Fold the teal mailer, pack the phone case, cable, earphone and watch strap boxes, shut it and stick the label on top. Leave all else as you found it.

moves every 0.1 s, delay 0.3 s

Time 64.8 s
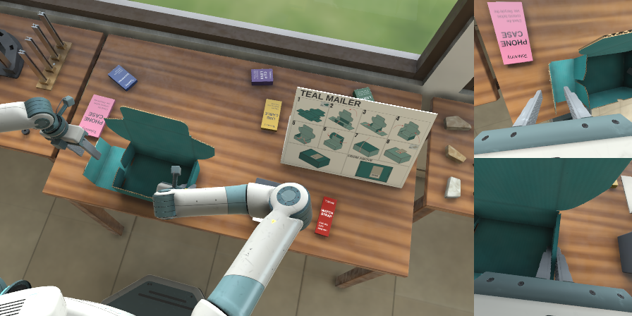C568 R461835359514588546596500472009e534755318 L379822382521598494594478473053e295724347

hold
L502498498500500501490
L504488498501500506500e514488508
L509479497503500511500e525476513
L516470495505500518500
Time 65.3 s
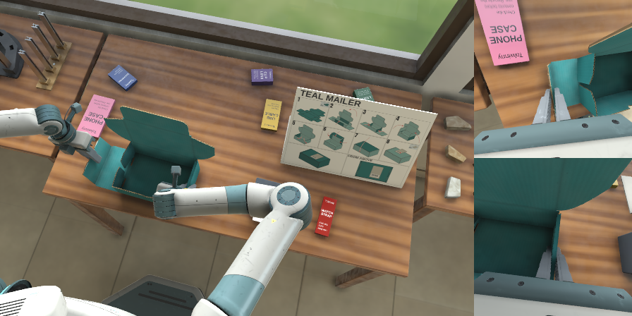C568 R461835359514588546596500472009e534755318 L381830381521598494594478473003e298728350

L523466492507500524500
L529467490508500528500
L533471489508500529500
L529479491507500524500e589474517
L521486493505500516500
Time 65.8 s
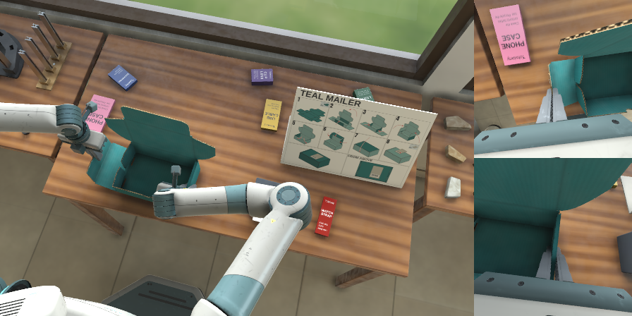C568 R462835359514588546596499472009e534755318 L386820380495600501596505473002e312717356

L504497497501500503500
L488507501498500492500
L477516505496500484500e439523493
L474521506495500481500e427537489
L479520505495500484500e437536488
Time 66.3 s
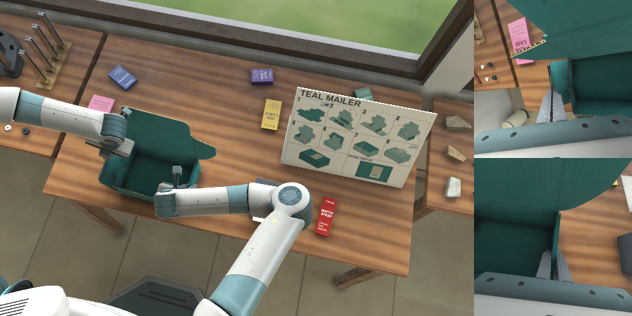C568 R462835359513588546596500472009e534755318 L395814377469595509591532474002e344706363

L487515503497499488500
L495508501498499494500
L499503500
hold
hold
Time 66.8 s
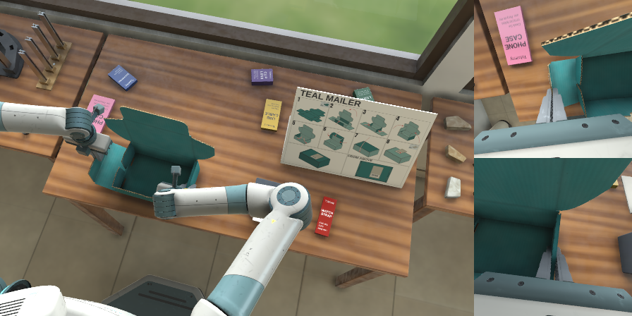C568 R461835359514588546596500472009e534755318 L385822380492600502596508473002e317718359

hold
L501499498500500500540
L501499498500500500540
L500499499500500500540
L500499499500500500540
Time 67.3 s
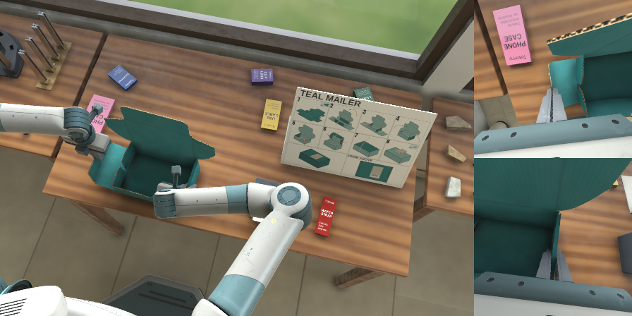C568 R462835359514588546596500472009e534755318 L385822380493600502596507473002e316719358

L500499499500500500540
L500499499500500500526
hold
hold
L505497497499500495500
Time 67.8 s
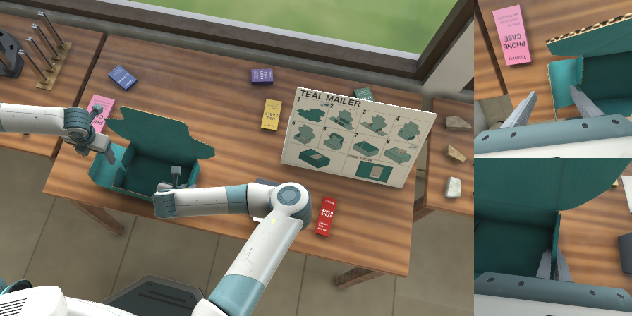C568 R461835359513588546596500472009e534755318 L385823380493600502596507472100e315719358

L514494494497500487500
L521496492495500481515
L523501492494500479500
L520512494494500481509
L514524496496500485500
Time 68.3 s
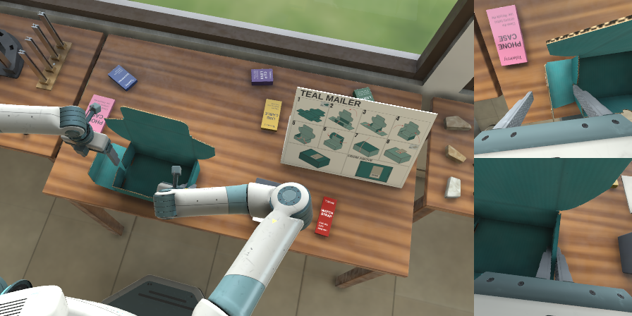C568 R462835359513588546596500472009e534755318 L388822379502600499596498472117e313721357

L509530497498500491500e497524500
L507530497e503519503
R501499499 L509522496500500498500e510512506
L513513495
L515500495
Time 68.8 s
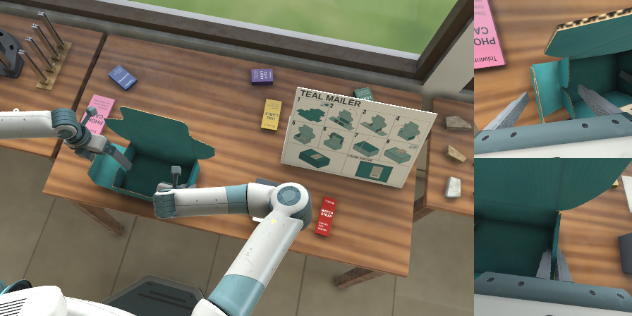C568 R461835359513588546596500472009e534755318 L395830377526596492593473473128e305731354

L516486495500499499500
L515473495498500493500
L514463494495500484500
L515461494493500478495
L516465494494500477500
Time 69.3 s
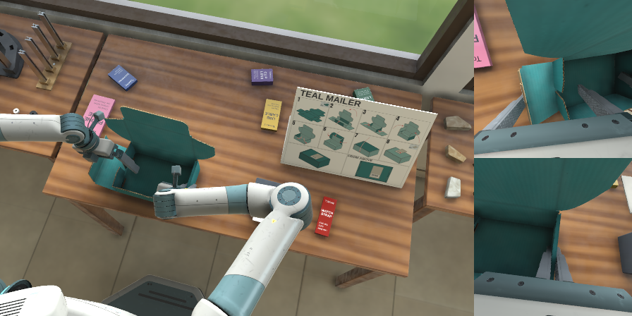C568 R462835359513588546596500472009e534755318 L400834376527596492592472473128e309734356

L519474494495500482489
L519485494497500487500
L517493495497500490489e498509499
L511498496497499489500
L505501498497500491487
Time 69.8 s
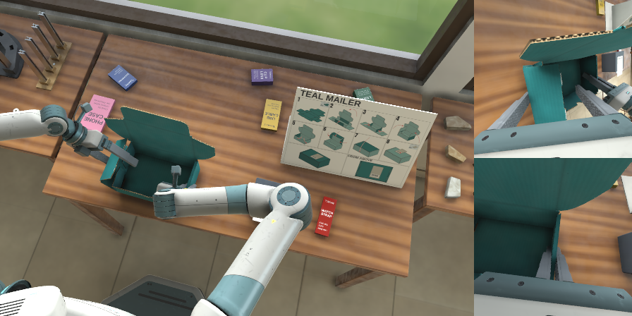C568 R461835359514588546596500472009e534755318 L408818373554583484580444477116e298737350

L499504499
L496508500501500502486
L494512500503500509500
L495514500507499517481
L495517499512497524500
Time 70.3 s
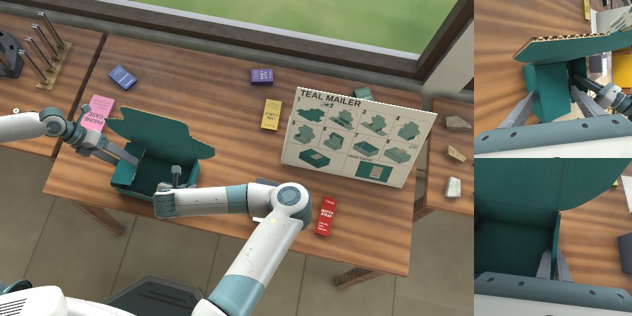C568 R461835359514588546596500472009e534755318 L411818373563575482572434479081e296742349

L496518500518495527483e543461524
L497519500522494525500e547465524
L498519500525494519490
L499519500526494512492e528510514
L499518500526495505500e513535508
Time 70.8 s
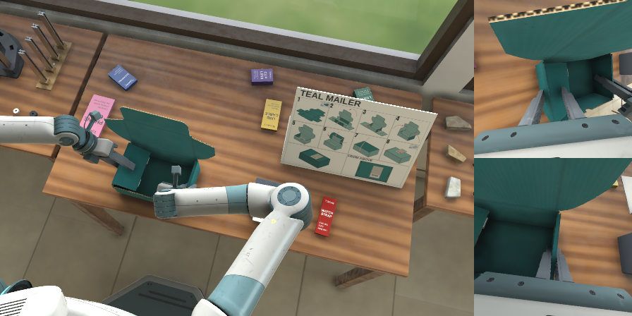C568 R462835359514588546596500472009e534755318 L409825373541591494588459475044e305732354

L498514501524496500500
L496510501520497497492
L493506501512498498500
L491504502506499502490
L493503501503499507479
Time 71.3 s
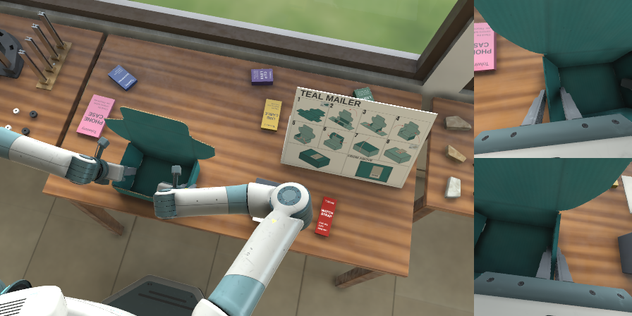C568 R461835359513588546596500472009e534755318 L408833373524590536595486472037e316736360

L495502501503499510490
L499502500502500509492
L499502500502500507491
L498502500501500505491
L499501499500500502493e508496503
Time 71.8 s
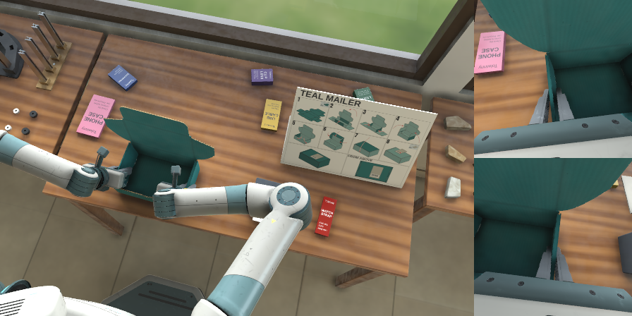C568 R461835359513588546596500472009e534755318 L406835374518587546596495473018e318741361

L499501499500500501494e504499501
L499501499500500501494e502499501
L500501499500500501494
L500501499500500501495
L500501499500500501495
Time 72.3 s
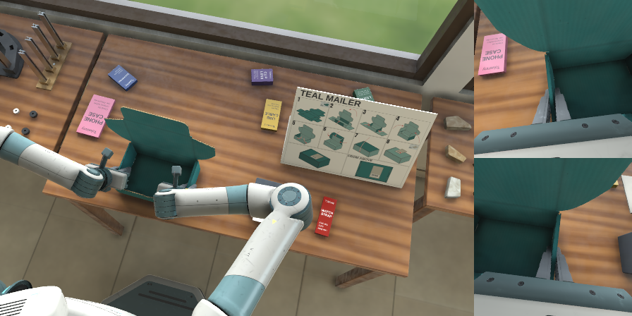C568 R462835359513588546596500472009e534755318 L405835374514587547596500472011e322740362

hold
hold
hold
hold
hold
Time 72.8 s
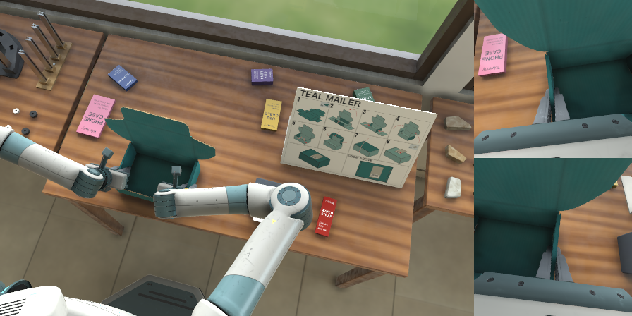C568 R462835359514588546596500472009e534755318 L405835374514587547596500472009e322740362

hold
R499499499501500500527
hold
hold
hold
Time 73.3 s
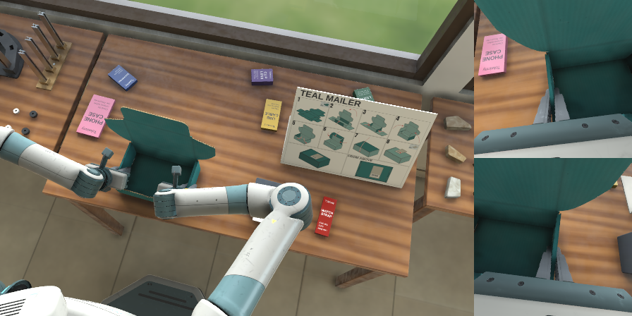C568 R462835359514588546596500472009e534755318 L405835374513587547596500472009e322740362

R500493497498500501500
R498475490493500503500
R497457484487500505500
R497448482482499508500e516459494
R496448485481498511500e518461490
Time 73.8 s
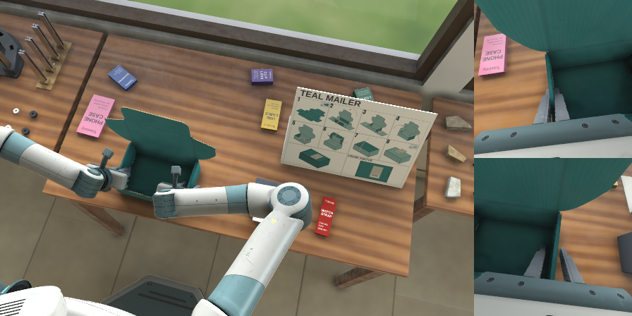C568 R461835358514588546596500472036e534754318 L405835374513587547596500472009e323740363

R492453492483498513500e517470489
R486461501486499514500e510482493
R477473511489499512500e497492503
R468484520492499509495e482499514
R456494527e464501526
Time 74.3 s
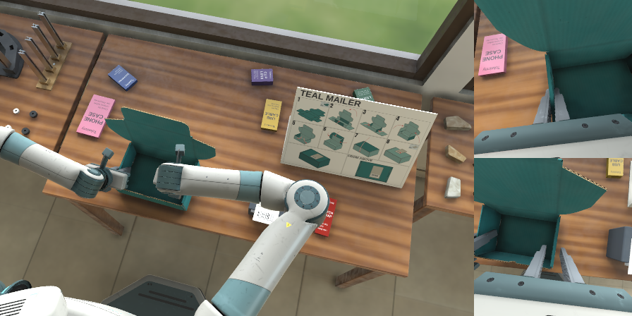C568 R459814353501597524596506473036e540739315 L405835374513587547596500472009e323740363

R447502532498500503492
R440507535499500502500
R437510536498500504491
R437512534497499505500
R440514531496499506485e443516521
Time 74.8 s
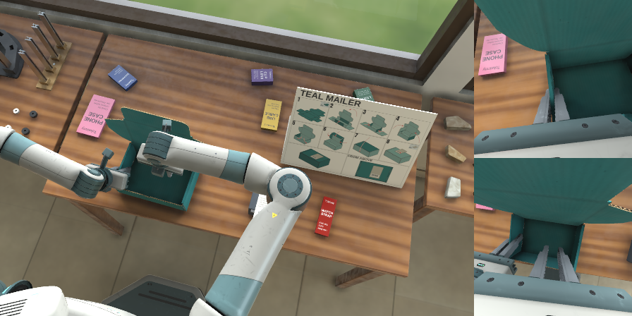C568 R444807362488599512595515473024e530737323 L405835374513587547596500472009e322740363

R447518525497500505500
R458518518
R475513509501500502500
R491505504
R500501500501500501500
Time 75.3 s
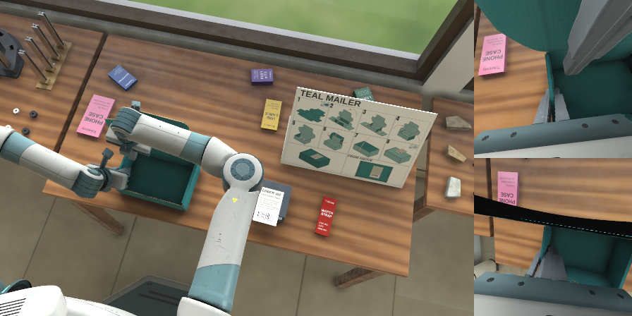C568 R414814378481598505594519473000e503744334 L405835374513587547596500472009e323740363

hold
hold
L500499499500500500500
hold
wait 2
R500504499 L501499499500500500507
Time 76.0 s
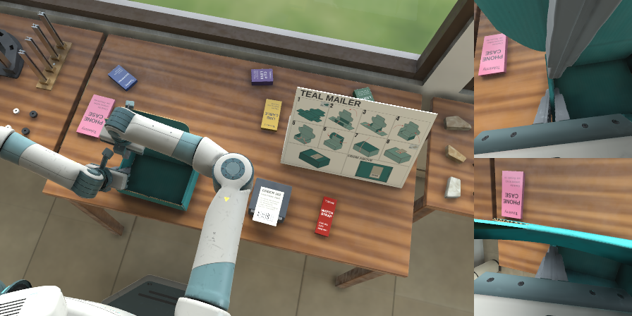C568 R409817380480598505594521473000e498747335 L405835374513587547596500472009e322740363

R500508499
R500511498
R500510499
R501510499
R501511499
R501513499
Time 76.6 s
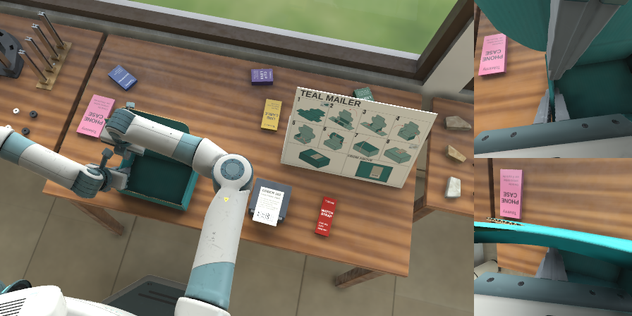C568 R409820380480598505594521473000e497748335 L405835374513587547596500472009e322740363

R501516499
R501517499
R501517499 L501499499500500500505
L501499499500500500507
L501499499500500500505
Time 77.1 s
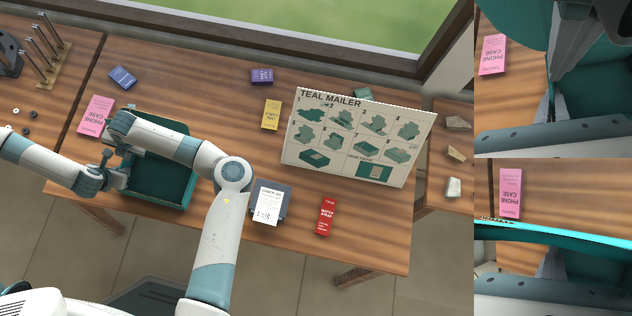C568 R409821380479598506594522473000e498750335 L405835374513587547596500472009e322740362

hold
hold
hold
hold
L501499499500500500527
hold
